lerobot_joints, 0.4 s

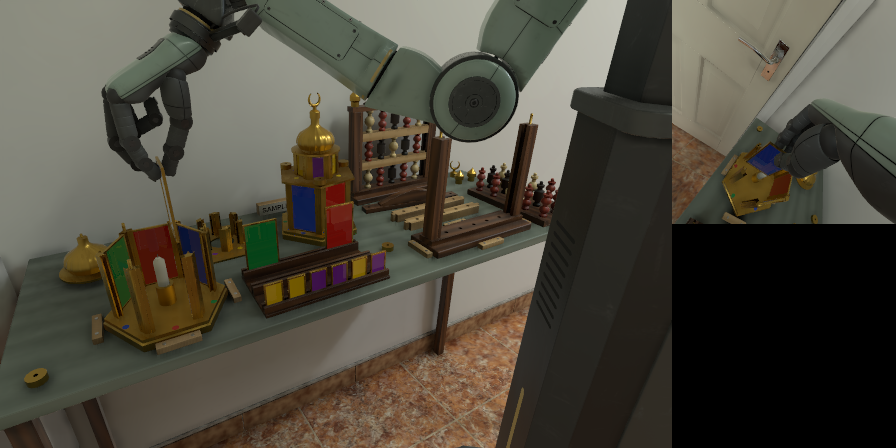R joints -85 21 100 24 -90 -35, 32 586 261, -1 2 -100, -59 80 2, 0, tips 19 47 148, 30 65 149, 8 65 149, -13 52 67. Torso joints 753. Base. Camera -457 284 423, 89 12 -43, 13 -99 -1
{"j1.pos": -85.0, "j2.pos": 21.5, "j3.pos": 99.7, "j4.pos": 24.1, "j5.pos": -90.4, "j6.pos": -34.7, "grip.pos": 0, "thumb_x.pos": 19.2, "thumb_y.pos": 47.2, "thumb_z.pos": 148.2, "index_x.pos": 30.1, "index_y.pos": 65.4, "index_z.pos": 149.5, "middle_x.pos": 7.6, "middle_y.pos": 65.2, "middle_z.pos": 149.3, "ring_x.pos": -13.4, "ring_y.pos": 52.1, "ring_z.pos": 67.4, "t1.pos": 753.3, "forward.pos": 0.0, "left.pos": 0.0, "turn_left.pos": 0.0}

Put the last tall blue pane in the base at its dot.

{"j1.pos": -86.2, "j2.pos": 34.2, "j3.pos": 76.6, "j4.pos": 33.8, "j5.pos": -89.3, "j6.pos": -55.4, "grip.pos": 0, "thumb_x.pos": 20.5, "thumb_y.pos": 61.6, "thumb_z.pos": 143.2, "index_x.pos": 28.8, "index_y.pos": 58.7, "index_z.pos": 146.8, "middle_x.pos": 7.2, "middle_y.pos": 58.7, "middle_z.pos": 146.4, "ring_x.pos": -13.4, "ring_y.pos": 52.2, "ring_z.pos": 67.5, "t1.pos": 753.3, "forward.pos": -0.1, "left.pos": 0.0, "turn_left.pos": 0.0}
